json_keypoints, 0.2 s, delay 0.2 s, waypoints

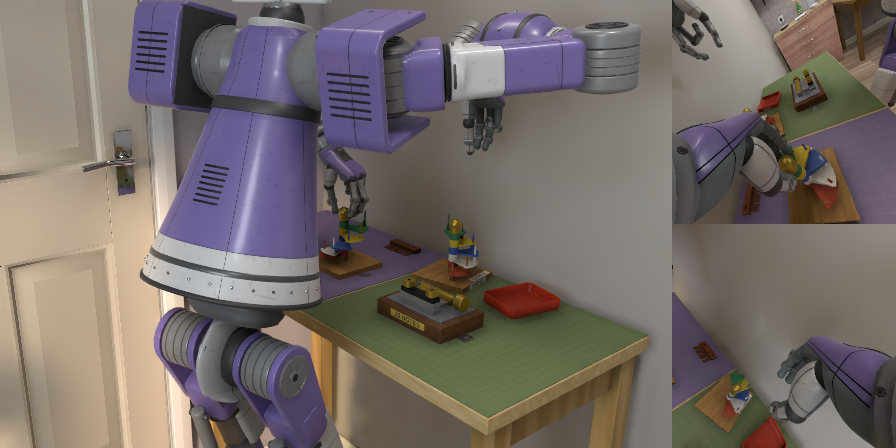R 430 -171 1106, -1 0 -100, 100 0 -1, 35, tips 15 22 124, 24 72 125, 7 72 125, -10 40 66. L 405 117 929, 0 1 -100, 2 100 1, 27, tips 14 -26 124, 24 -68 125, 6 -68 125, -10 -40 66. Base. Camera -917 -731 1420, 79 52 -32, 55 -83 1
{"right": {"points": [430.4, -170.9, 1225.8, 402.1, -171.1, 1105.9, 457.5, -171.1, 1105.7], "thumb": [15.4, 21.6, 124.1], "index": [23.7, 72.0, 125.3], "middle": [6.7, 72.0, 125.1], "ring": [-9.7, 40.3, 66.1]}, "left": {"points": [404.8, 116.6, 1048.8, 405.0, 140.9, 928.9, 404.0, 93.8, 928.7], "thumb": [14.5, -25.8, 124.2], "index": [23.6, -67.9, 125.0], "middle": [5.9, -67.8, 125.3], "ring": [-10.0, -40.0, 65.6]}, "base": [0.0, 0.0, 0.000]}

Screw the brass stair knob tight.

{"right": {"points": [429.6, -170.3, 1226.5, 401.2, -170.6, 1106.6, 457.2, -170.5, 1106.4], "thumb": [15.3, 22.1, 123.8], "index": [23.6, 72.0, 125.2], "middle": [6.7, 72.7, 125.1], "ring": [-9.7, 40.3, 66.2]}, "left": {"points": [403.9, 117.1, 1048.8, 390.9, 137.1, 928.9, 415.3, 97.2, 928.7], "thumb": [14.7, -25.9, 124.2], "index": [23.5, -67.1, 124.9], "middle": [5.9, -67.2, 125.3], "ring": [-10.1, -40.4, 64.8]}, "base": [-0.5, 0.1, 0.000]}
